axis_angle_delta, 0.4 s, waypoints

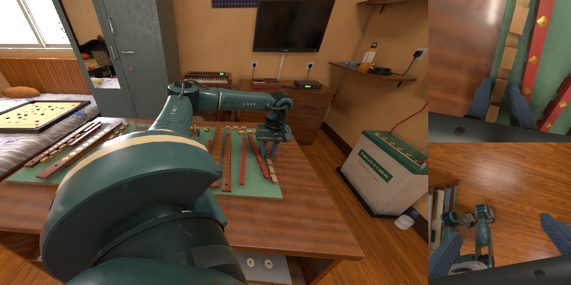R 350 -329 1141, 0 0 -100, 0 -100 0, 110. L 458 447 832, 0 1 -100, -88 48 0, 25. Base. Head 66 35. Camera 65 80 1230, 34 75 -57, 91 -41 0

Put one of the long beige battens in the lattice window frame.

right position: 0.0 0.0 0.0
left position: 0.0 0.0 -0.5; rotation: 0.10 -0.92 -0.39 0.1
base: 0.0 0.0 0.0
